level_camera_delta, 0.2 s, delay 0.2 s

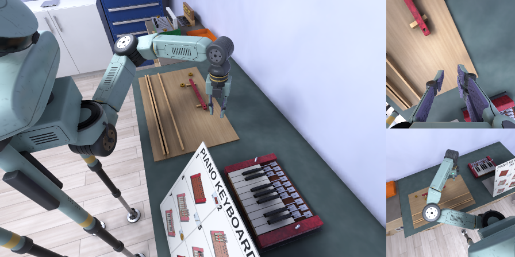R 71 539 596, 0 100 -1, 98 -1 -20, 30. Base. Camera 641, -3 73 68, 100 4 0

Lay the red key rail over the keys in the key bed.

R464499602500464501500 B500500500
